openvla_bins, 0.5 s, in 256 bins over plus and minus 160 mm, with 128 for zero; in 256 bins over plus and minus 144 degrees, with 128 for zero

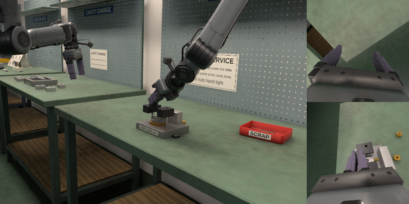R 1 -8 1057, -52 46 72, 77 -12 63, 10. L -364 -133 1360, 13 95 28, -14 30 -94, 94. Base. Camera 336, 2 -98 -20

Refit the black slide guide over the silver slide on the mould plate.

128 138 130 128 128 128 0 128 128 128 128 128 128 255 128 128 128
